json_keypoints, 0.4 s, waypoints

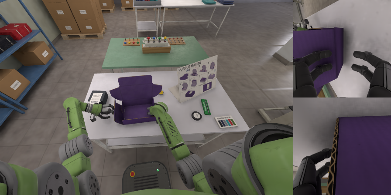R 527 -121 16, 50 0 -87, 0 100 0, 5, tips 19 -11 129, 18 10 129, -18 10 128, -18 -11 129. L 512 197 67, 2 -76 -65, 2 65 -76, 48, tips 18 32 131, 18 -32 131, -18 -32 130, -18 32 131. Base. Head -7 53. Camera 106 -7 766, 60 -7 -80, -12 -99 0
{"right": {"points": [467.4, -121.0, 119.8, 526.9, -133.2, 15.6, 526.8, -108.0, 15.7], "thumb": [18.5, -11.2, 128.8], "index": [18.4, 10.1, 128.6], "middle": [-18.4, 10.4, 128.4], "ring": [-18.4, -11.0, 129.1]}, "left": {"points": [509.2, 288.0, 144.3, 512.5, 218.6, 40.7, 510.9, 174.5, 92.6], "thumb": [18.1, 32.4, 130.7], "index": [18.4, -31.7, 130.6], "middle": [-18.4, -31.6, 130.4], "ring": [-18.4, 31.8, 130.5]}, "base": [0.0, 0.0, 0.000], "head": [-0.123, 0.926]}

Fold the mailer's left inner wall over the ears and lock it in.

{"right": {"points": [465.1, -121.2, 112.0, 524.9, -131.6, 8.0, 524.9, -111.6, 8.0], "thumb": [18.5, -8.3, 127.4], "index": [18.4, 4.8, 126.1], "middle": [-18.4, 5.9, 126.1], "ring": [-18.4, -4.9, 126.0]}, "left": {"points": [512.4, 227.0, 148.6, 512.3, 150.6, 50.0, 512.3, 110.0, 105.1], "thumb": [18.1, 32.7, 131.1], "index": [18.4, -31.8, 130.6], "middle": [-18.4, -31.8, 130.4], "ring": [-18.4, 31.9, 130.4]}, "base": [-0.1, 0.1, 0.000], "head": [-0.126, 0.926]}
